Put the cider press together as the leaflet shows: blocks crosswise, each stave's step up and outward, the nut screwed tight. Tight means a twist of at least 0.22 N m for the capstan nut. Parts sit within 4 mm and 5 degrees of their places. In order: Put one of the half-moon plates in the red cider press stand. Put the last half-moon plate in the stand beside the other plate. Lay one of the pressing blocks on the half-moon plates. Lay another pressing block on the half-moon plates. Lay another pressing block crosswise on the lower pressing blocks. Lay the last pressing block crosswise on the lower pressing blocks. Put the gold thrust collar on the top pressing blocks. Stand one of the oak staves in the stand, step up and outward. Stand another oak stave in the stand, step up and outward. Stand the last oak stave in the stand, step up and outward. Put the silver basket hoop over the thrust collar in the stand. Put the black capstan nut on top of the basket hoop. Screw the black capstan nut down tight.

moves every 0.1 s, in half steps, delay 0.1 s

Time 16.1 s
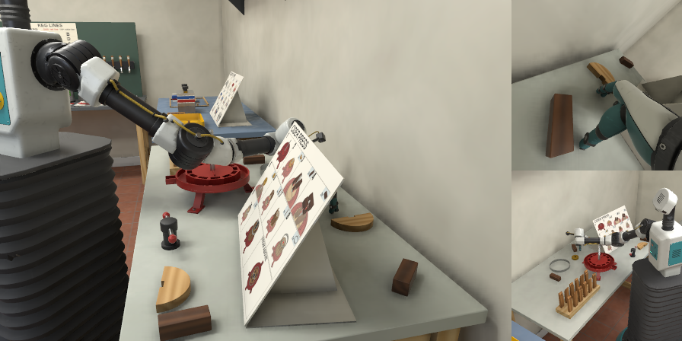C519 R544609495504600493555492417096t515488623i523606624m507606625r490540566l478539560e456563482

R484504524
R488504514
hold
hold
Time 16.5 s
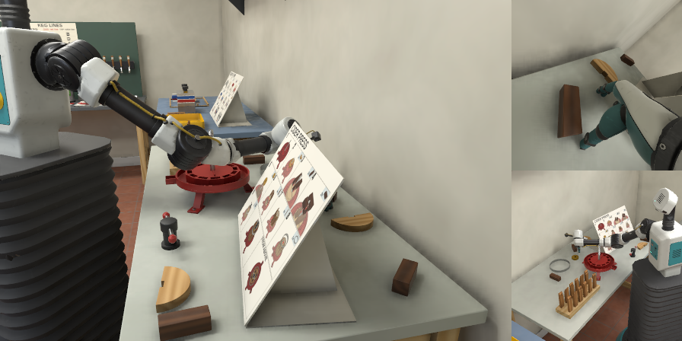C519 R542609499504600494555493417096t514489623i523606624m507606625r490540566l478539560e455564483

hold
R497480500t501499500
R496462498499500499500
R500436494
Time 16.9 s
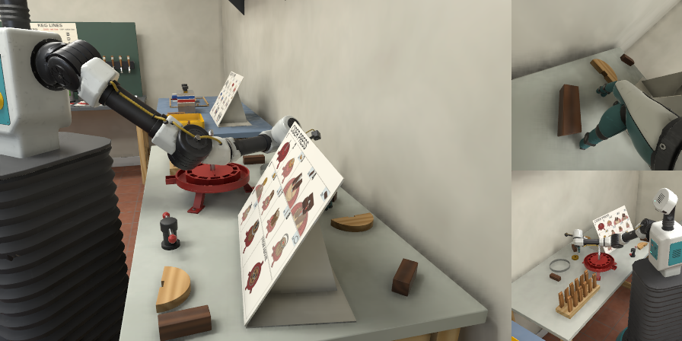C519 R542606500504600494555493417096t515488623i523606624m507606625r490540566l478539560e456563482

R503422486
R515412469500502497500
R522422457502502496500
R522442457
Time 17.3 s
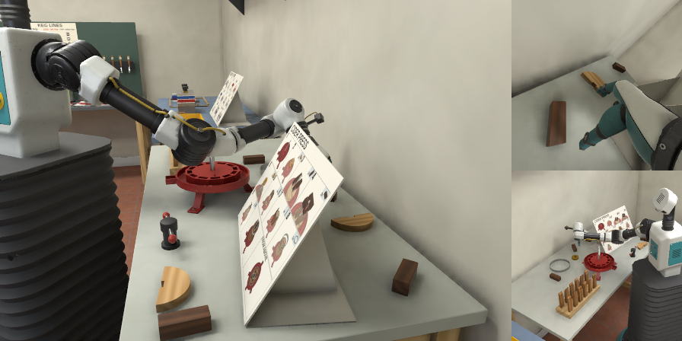C519 R545591495506600494554492416096t515488623i523606624m507606625r490540566l478539560e460556475

R518462467
R508480482
hold
hold
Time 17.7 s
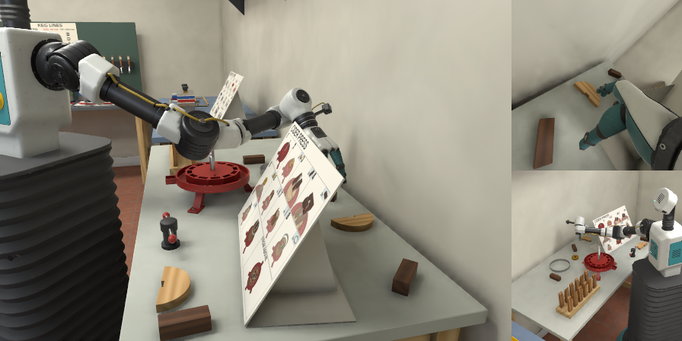C519 R548586490506600494554492416096t515488623i523606624m507606625r490540566l478539560e462552472

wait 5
R497496497
hold
hold
R497496500
